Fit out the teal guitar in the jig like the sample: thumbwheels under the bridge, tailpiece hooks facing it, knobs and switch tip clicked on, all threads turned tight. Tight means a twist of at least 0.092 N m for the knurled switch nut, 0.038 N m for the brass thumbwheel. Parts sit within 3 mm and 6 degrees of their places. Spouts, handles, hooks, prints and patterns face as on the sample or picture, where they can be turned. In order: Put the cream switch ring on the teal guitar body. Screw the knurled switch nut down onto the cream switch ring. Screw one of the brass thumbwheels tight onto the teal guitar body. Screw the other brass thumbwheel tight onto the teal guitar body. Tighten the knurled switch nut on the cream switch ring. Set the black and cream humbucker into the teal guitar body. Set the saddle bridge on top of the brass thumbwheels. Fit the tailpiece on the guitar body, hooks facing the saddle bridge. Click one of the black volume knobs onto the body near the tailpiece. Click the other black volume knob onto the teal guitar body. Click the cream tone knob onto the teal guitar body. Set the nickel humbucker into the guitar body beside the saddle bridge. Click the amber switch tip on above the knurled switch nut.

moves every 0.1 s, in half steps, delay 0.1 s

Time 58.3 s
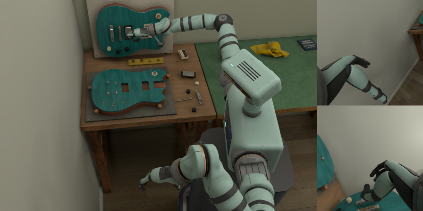C551 R469755566437574524423444471014t514521590i514558592m506536562e584718551 L506707337500600500600500494081t513510603i518411604m503410605e573705291

R503522559504544482500e480506500
R517528545500536472500
R530538530494526463500
R534534514491518463500
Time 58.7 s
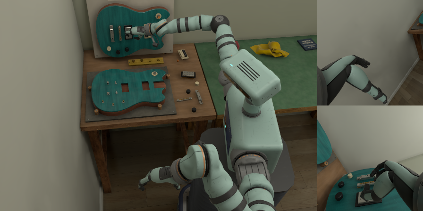C551 R470761579460582541409458495014t514521590i514558592m506536562e580719551 L506707337500600500600500494081t513510603i518411604m503410605e573705291

R538532501487510465500
R538526490483502466500
R534520480482496470500e494490497
R530516476483492475500e494490497
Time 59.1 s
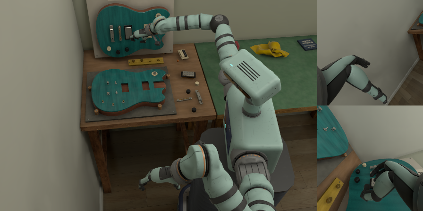C551 R479769578485593534401483503014t514521590i514558592m506536562e579718551 L507707337500600500600500494081t513510603i518411604m503410605e573705291

R524510476484492482500e496494499
R518506479486492486500
R513502482490492490500
R508500489494496494500
